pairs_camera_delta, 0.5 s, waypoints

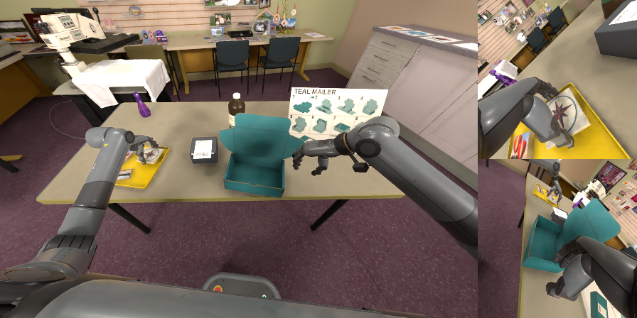R 234 33 555, 0 66 75, -84 -41 36, 42, tips 17 18 123, 26 76 124, 6 76 125, -15 76 121. L -425 -25 753, 0 64 77, -16 76 -63, 85, tips 16 2 124, 28 -99 125, 6 -100 125, -13 -41 57. Base. Head 6 49. Camera 1309, 0 -66 -75

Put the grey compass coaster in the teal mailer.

R: position x=+0 y=+0 z=+0 grip=+1 thumb thumb_x=+0 thumb_y=+0 thumb_z=+0 index index_x=+0 index_y=+0 index_z=+0 middle middle_x=+0 middle_y=+0 middle_z=+0 ring ring_x=+0 ring_y=+0 ring_z=+0 | L: position x=+0 y=-35 z=-40 grip=-15 thumb thumb_x=+3 thumb_y=-29 thumb_z=+0 index index_x=-1 index_y=+16 index_z=+2 middle middle_x=+0 middle_y=+15 middle_z=+0 ring ring_x=+0 ring_y=-1 ring_z=-1 | base forward=+0 left=+0 turn_left=+0.0 | head pan=-0.1 tilt=+0.0
